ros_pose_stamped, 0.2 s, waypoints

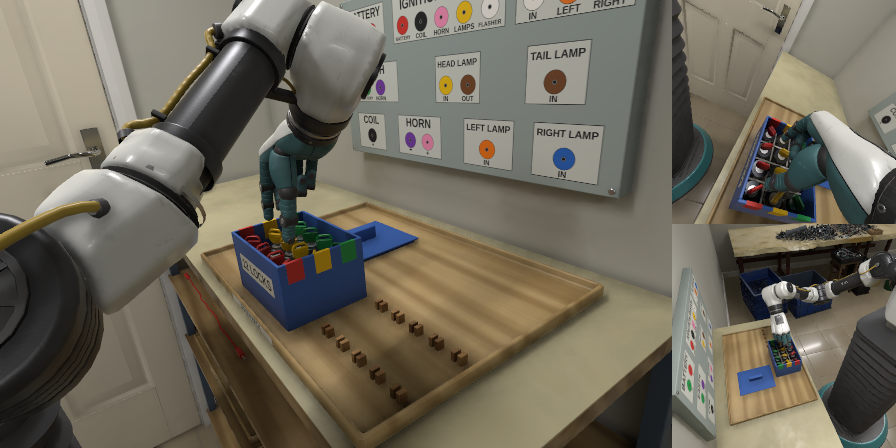R 416 -269 990, -13 15 -98, 37 92 9, 44, tips 15 10 127, 17 85 128, 4 54 107, -10 40 66, -22 39 59. Base. Camera 118 -673 1163, 66 67 -35, 68 -73 -11
pose: {position: {x: 0.4159, y: -0.2691, z: 0.9897}, orientation: {x: -0.185, y: -0.978, z: -0.062, w: 0.077}}
gripper: {position: 0.0444}
thumb: {thumb_x: 0.0148, thumb_y: 0.0104, thumb_z: 0.1273}
index: {index_x: 0.0166, index_y: 0.0851, index_z: 0.1280}
middle: {middle_x: 0.0043, middle_y: 0.0545, middle_z: 0.1070}
ring: {ring_x: -0.0100, ring_y: 0.0401, ring_z: 0.0657}
little: {little_x: -0.0216, little_y: 0.0389, little_z: 0.0591}
base: {forward: 0.0000, left: 0.0000, turn_left: 0.000}

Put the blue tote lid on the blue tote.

gripper: {position: 0.0960}
thumb: {thumb_x: 0.0148, thumb_y: -0.0123, thumb_z: 0.1230}
index: {index_x: 0.0236, index_y: 0.1058, index_z: 0.1243}
middle: {middle_x: 0.0051, middle_y: 0.1016, middle_z: 0.1252}
ring: {ring_x: -0.0101, ring_y: 0.0400, ring_z: 0.0657}
little: {little_x: -0.0213, little_y: 0.0389, little_z: 0.0591}
base: {forward: 0.0000, left: -0.0001, turn_left: 0.000}
